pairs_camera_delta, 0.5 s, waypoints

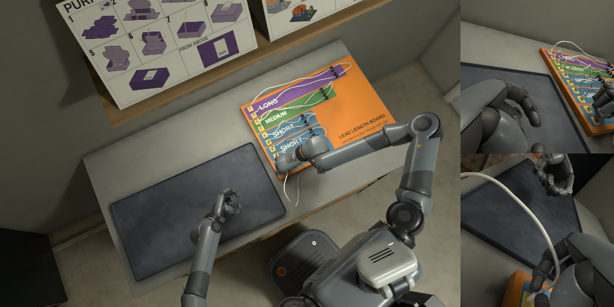R 218 70 1505, -3 30 96, -96 24 -10, 0, tips 12 35 108, 24 49 111, 6 45 64, -14 43 56. L 39 184 1428, 86 -4 52, 32 82 -47, 9, tips 17 -28 107, 26 -64 109, 6 -43 74, -13 -41 66. Base. Camera 1508, -5 -29 -96

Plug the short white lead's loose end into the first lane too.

R: position x=-1 y=+0 z=-4 rotation rx=+0.1 ry=-0.1 rz=-0.2 thumb thumb_x=+9 thumb_y=+21 thumb_z=-13 index index_x=-1 index_y=-20 index_z=-19 middle middle_x=+0 middle_y=+0 middle_z=+0 ring ring_x=+0 ring_y=+0 ring_z=+0 | L: position x=+1 y=+0 z=+0 rotation rx=+0.0 ry=+0.1 rz=+0.4 grip=+1 thumb thumb_x=+0 thumb_y=+0 thumb_z=+0 index index_x=+0 index_y=+0 index_z=+0 middle middle_x=+0 middle_y=-1 middle_z=-1 ring ring_x=+0 ring_y=+0 ring_z=+0 | base forward=+0 left=+0 turn_left=+0.0
